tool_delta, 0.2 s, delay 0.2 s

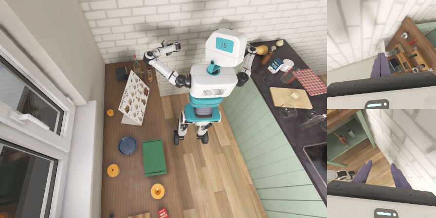R 484 1123 1391, -53 84 13, 50 19 85, 64. L -72 1025 1258, -75 49 44, 42 87 -25, 0. Base. Camera 1306, 0 87 50, 100 0 0

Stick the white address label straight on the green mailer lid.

R500500500 L563571461498527515500 B500500500
